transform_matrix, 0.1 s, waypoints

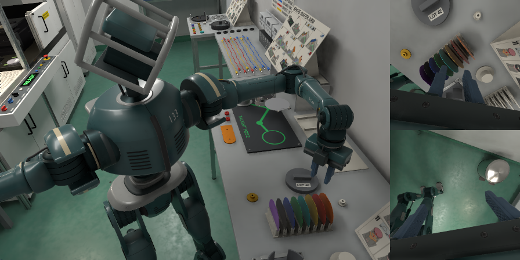R 284 -445 263, 1 0 -100, -1 -100 0, 110. L 399 368 193, 0 -1 -100, 99 12 -1, 30. Base. Camera 704 -232 837, -68 42 -60, 57 82 -9
right matrix: 1.000 -0.007 0.005 0.284 -0.007 -1.000 0.002 -0.445 0.005 -0.002 -1.000 0.263; gripper: 0.110
left matrix: -0.123 0.992 -0.005 0.399 0.992 0.123 -0.010 0.368 -0.010 -0.006 -1.000 0.193; gripper: 0.030
base: 0.000 0.000 0.000

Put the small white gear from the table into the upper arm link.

right matrix: 1.000 0.000 0.000 0.283 0.000 -1.000 0.000 -0.444 0.000 0.000 -1.000 0.262
left matrix: -0.243 0.970 0.005 0.410 0.970 0.243 -0.009 0.428 -0.010 0.003 -1.000 0.172
base: 0.000 0.000 0.001
